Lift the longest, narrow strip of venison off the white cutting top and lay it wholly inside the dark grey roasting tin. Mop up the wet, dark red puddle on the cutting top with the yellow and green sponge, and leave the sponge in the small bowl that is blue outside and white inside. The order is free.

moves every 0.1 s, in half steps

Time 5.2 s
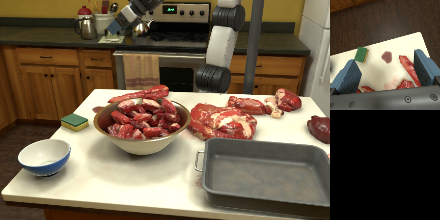C526 R448555551425565513520503598094e579476661

hold
R505506504500498500500
R511516510500494500500
R520532521501488497500
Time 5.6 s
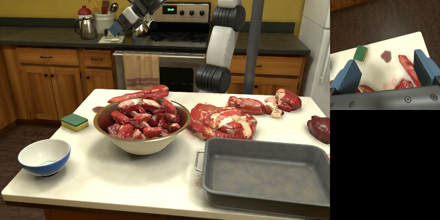C526 R450557552425565511517503598094e580476662

R529548531501482497500
R539562539501476494500
R547574549501474494500
R549580552501472494500
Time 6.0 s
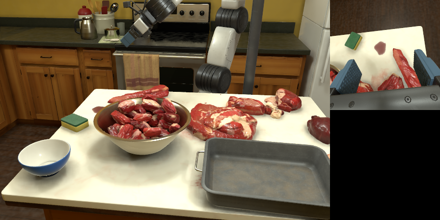C526 R458571561427568499501502600094e589479670

R552582553501470494500
R551584551501472494500
R548586550501472494500
R547588549504472495500
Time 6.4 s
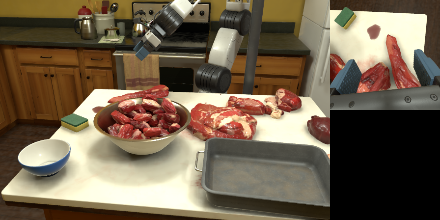C526 R468588571431570485480501598094e600483679

R546588547504474495500
R544584543502476496500e540518511
R538578538502480496500e538526507
R530562529501484497500e531528504
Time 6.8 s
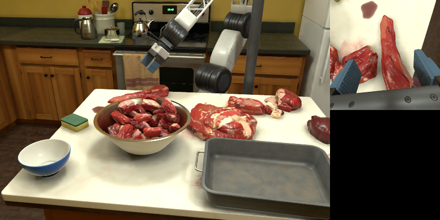C526 R477605580436572476464500593094e608488681

R519544519501488497500e523524502
R512524511e514516500
R505510504e506508501
hold
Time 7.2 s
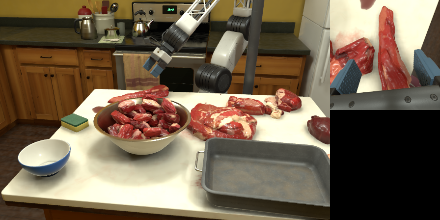C526 R479610582437573473461500592094e611491682

hold
R500502500500500500491
R493512500e496510493
R485526498500504500500e489520486
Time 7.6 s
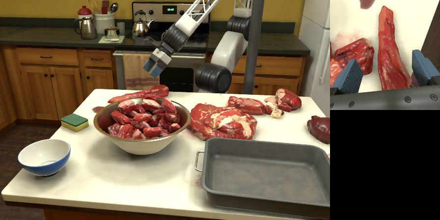C526 R478611582437573473461500592085e611492681

R475546494500506500500e474526474
R470562493500508500500
R471568495500508500500
R477566498
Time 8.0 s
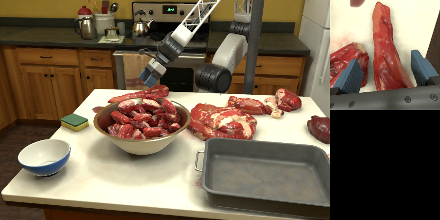C526 R472624580436573477466500594085e604498674

R487560499
R494554499500502500500
R497542499
R500534500
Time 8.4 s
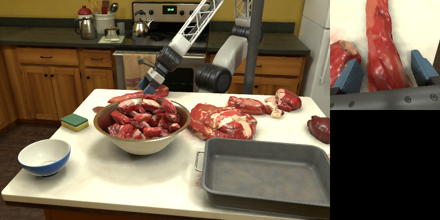C526 R471634580436573477467500594085e600504671

R501520502
hold
R500500500
hold
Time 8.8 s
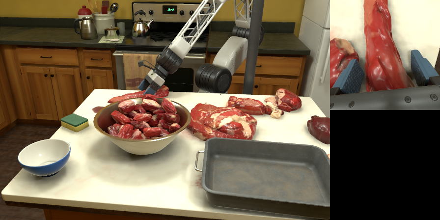C526 R471636580436573477467500594085e600506670

hold
R500500500500500500460
R500500500500500500460
R500500500500500500460
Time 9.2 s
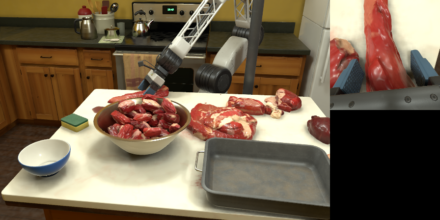C526 R471636580436573477467500594084e600505670

R500500500500500500460
R500500500500500500460
hold
hold
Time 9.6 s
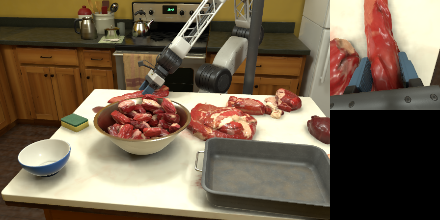C526 R471636580436573477467500594047e600505670

hold
hold
hold
R500502500500500500492e506512506
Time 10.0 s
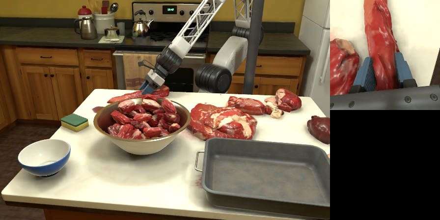C526 R471636580436573477467500594036e600505670

Re510520508
R501504502500500500504
Re513522509
Re514528510
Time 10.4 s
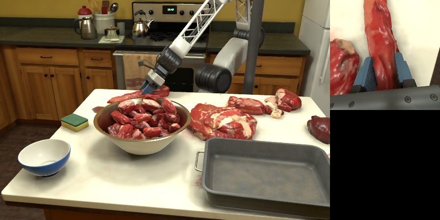C526 R471636580436573477467501594036e602509672

R500504500e514528510
Re511526510
Re511526510
Re511526510
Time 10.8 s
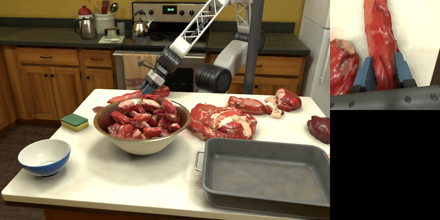C526 R471636580436573477467501594036e605514674

Re514526510
Re513528509
Re514528510
Re513530509
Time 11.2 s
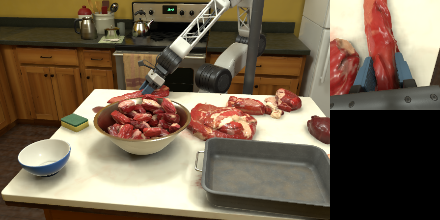C526 R471636580436573477467501594036e607520677

Re514530510
Re514532510
Re514532510
R500500500e511530510
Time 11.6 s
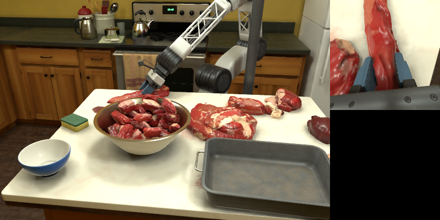C526 R471636580436573477467501594036e610526679

R502488499e506504506
R502470496e503484508
R503442493
R505416490
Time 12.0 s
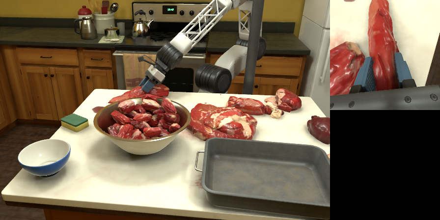C526 R471628579436573477467500594035e611525681

R507394489500500500504
R509384487e517476534
R511380484e515484535
R512384481e508488535
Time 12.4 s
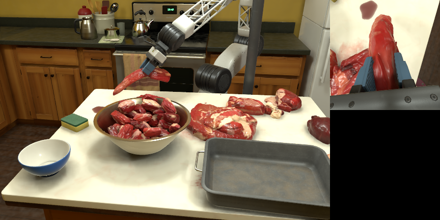C526 R473604576436573477467500594034e615520687

R518390472
R527394460
R536412444500502500500
R542430431e439492534
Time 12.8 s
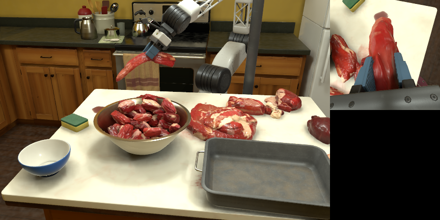C526 R479585567435573478468500595034e611517695

R547450424e427492522
R550468422e424490510
R551482419500502500500e420486496
R554492412e417484481
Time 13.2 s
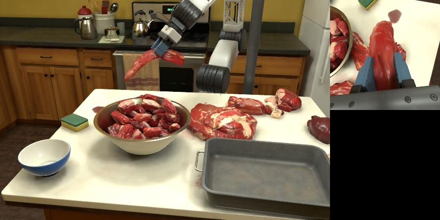C526 R489579550435573479469500595034e595515698

R558496407e418482467
R560500403e422480454
R562500402499502498500e429478443
R562498402e436478432
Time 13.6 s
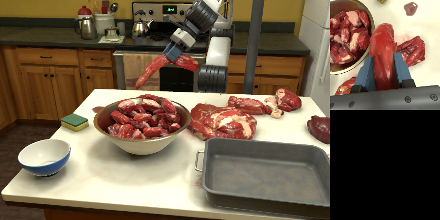C526 R502579530435573480470500596034e578511689

R562498402e443480425
R561498401500500500500e452480419
R561500401500502500500e459482412
R561500401e468484407
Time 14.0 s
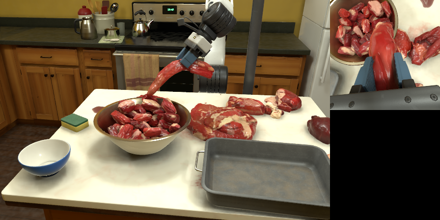C526 R515579510434573481472500596034e568507673

R562500402e474486405
R562498402499502498500e481488406
R562498402e486490402
R562498402e492492401
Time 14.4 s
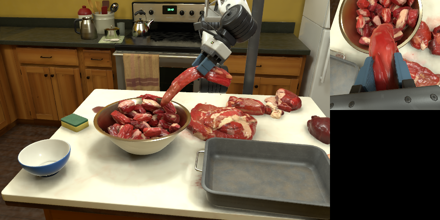C526 R528579489434573482473500596034e564504653

R562498402500500500500e496494399
R561498401e502498397
R561498401500502500500e505500398
R562498402e509504398
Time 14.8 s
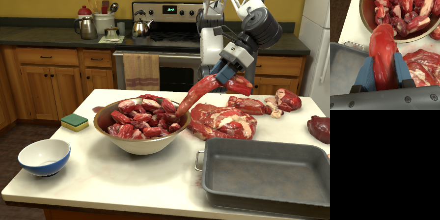C526 R541579469434573483474499597034e564503632

R563498401
R562498402499502498500e516516401
R562500402e518536404
R562500402e520538405
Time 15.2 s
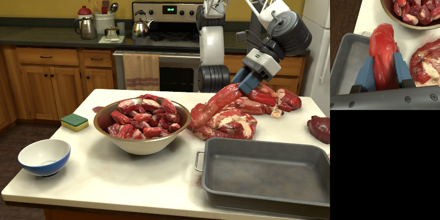C526 R554579448434573483475500597034e567507611

R562502402500500500500e521528402
R560510403500502500500
R559524406
R555542411
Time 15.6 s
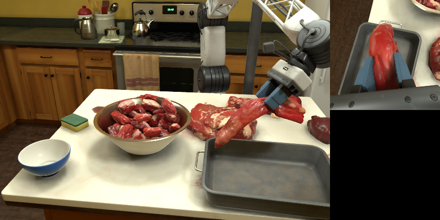C526 R566582428434573484477499597034e572513590

R551556419
R540570435e522542425
R528570454499502498500
R518558472
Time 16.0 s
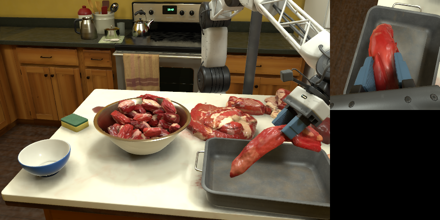C526 R574596416434573485478500597034e577520573

R509538485
R504518495
hold
hold
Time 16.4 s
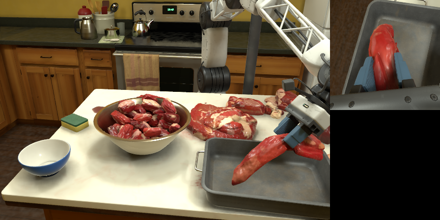C526 R575600415434573485478500597034e578522570

hold
hold
R500510500
R500528500
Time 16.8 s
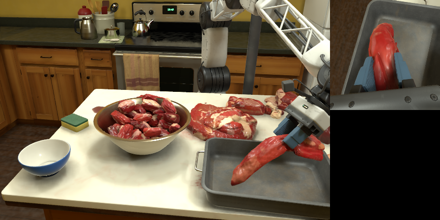C526 R574602415434573485478500597034e577523570

R501550502
R501566502
R502574503e505528485
R501574502500502500500e505530485
